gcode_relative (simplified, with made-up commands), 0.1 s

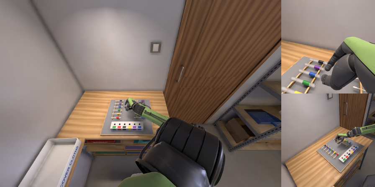R 521 -376 125, 55 22 -81, 65 -72 25, 2, tips 15 34 122, 16 60 124, 6 44 73, -10 40 65. Base. Head -51 44. Camera 102 -64 759, 45 -56 -69, -78 -63 0

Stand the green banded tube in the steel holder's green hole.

G91 G1 X9.8 Y2.9 Z-12.8 A-0.2 B3.0 C-1.1 S10.1
M100 (thumb) -0.2 -4.2 1.7
M100 (index) -1.2 4.8 1.5
